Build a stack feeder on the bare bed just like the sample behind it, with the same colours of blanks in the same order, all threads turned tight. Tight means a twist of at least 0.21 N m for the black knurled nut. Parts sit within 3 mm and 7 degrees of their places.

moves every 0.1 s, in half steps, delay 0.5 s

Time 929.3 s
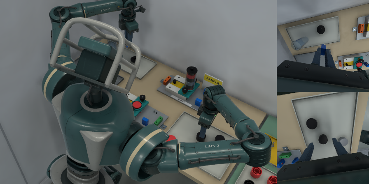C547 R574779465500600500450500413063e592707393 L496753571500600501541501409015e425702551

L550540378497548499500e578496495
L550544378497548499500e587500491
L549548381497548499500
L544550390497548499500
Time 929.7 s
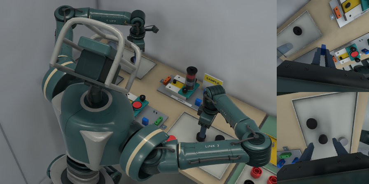C547 R574779465500600500450500413063e592707393 L505757549500600501513501401015e430702552

L539548403500546500500
L529540428500538500500
L520532450499528498500e544532490
L512528470499520498500e523572502
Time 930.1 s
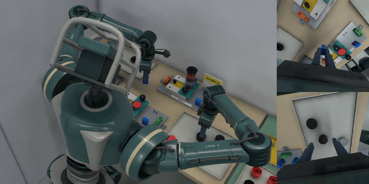C547 R574779465500600500450500413063e592707393 L515766523499600500479500402015e446701551

L506526481e513572505
L503522492500504500500
L502510499
L500506500
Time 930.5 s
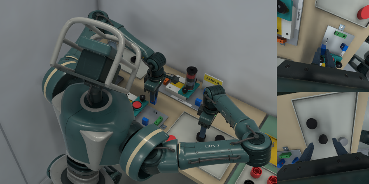C547 R574779465500600500450500413063e592707393 L523775503499600500449500414015e464705547

hold
hold
hold
L500500500
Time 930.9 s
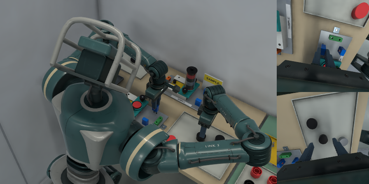C547 R574778465500600500450500413063e592707393 L524780499499600500441500419015e468716547

hold
hold
hold
hold
hold
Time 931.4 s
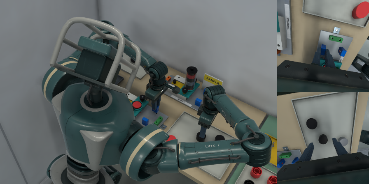C547 R574779465500600500450500413063e592707393 L524781499500600500441500419015e468716547

L500502500
hold
L500506500
L500508500e500512500
L500512500
L500512500
R500500500 L500500500
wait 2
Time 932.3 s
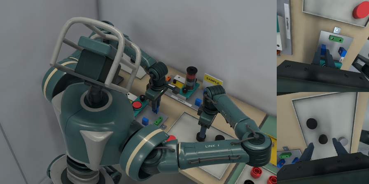C547 R574779465500600500450500413063e592707393 L524782499500600500441500419015e468717547

R500500500
hold
hold
L500494500
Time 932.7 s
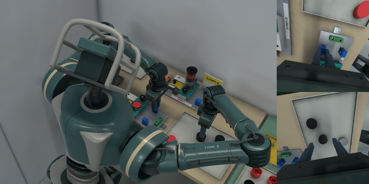C547 R574779465500600500450500413063e592708393 L524783499500600500441500419015e468718547

L500488500e498502501
Le498504501
L498496501
hold
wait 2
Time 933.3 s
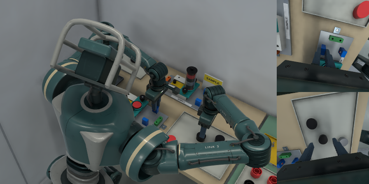C547 R574779465500600500450500413063e592708393 L524782499500600500441500419015e468718547

L501500502
L501502502498498501500
L501506502
L501510502
L500510500
L500512500
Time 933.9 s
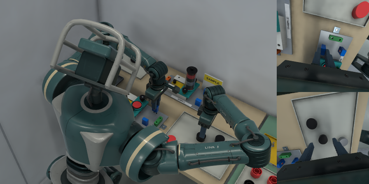C547 R574779465500600500450500413063e592708393 L524781499500600500441500419015e467718547

L500512500
L500512500
L500510500
L500510500
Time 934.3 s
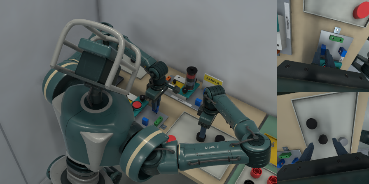C547 R574779465500600500450500413063e592708393 L524782499499600499441499419015e467719547

hold
hold
hold
R495510504 L498502501500500500510
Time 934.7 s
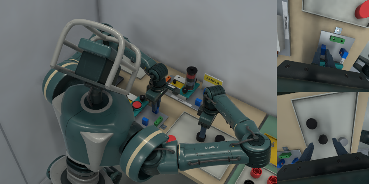C547 R574779465500600500450500413063e592708393 L525784499499600499441499419015e467720547

R492518506 L498500501
R491522504 L500488500
R495518503499500498500 L500472500
R496512502 L495460512500490500500
L485456528500478500509
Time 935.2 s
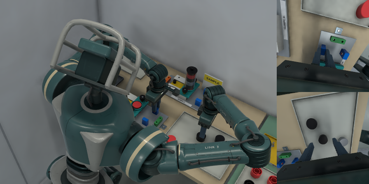C547 R574779465500600500450500413063e592708393 L525786499499600499441499419015e468721547

L472454556500462500500
R500500500 L457452581500450500507
L447456601500444500500
L441460611500442500507
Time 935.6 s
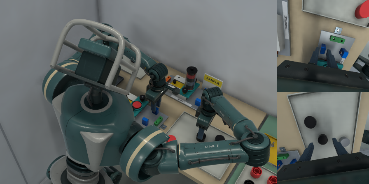C547 R572783466500600500450500413063e592709395 L524783499499600499441499419025e467720547

L439464617500442500500
L439466617501444502507
L439470617503446501500e412492498
L438472615503448501506e421492494
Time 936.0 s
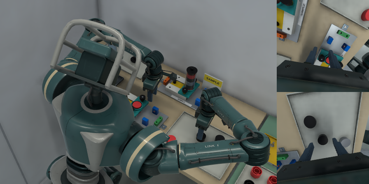C547 R572783466500600500450500413063e592710396 L519774510500600499463499407040e456715551

L438474615501448502500e431496491
L438478615501448502505e442502490
L437480617501446502500e455500491
L439480617503446501504
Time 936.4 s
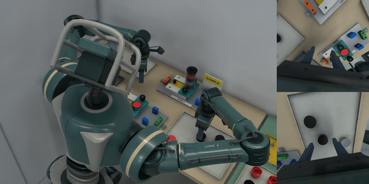C547 R572783466500600500450500413063e592710396 L507766533500600499503499400055e435714554

L437484617502444499500
L439486617502444499500
L442492609503444501500
L449496596501446502500
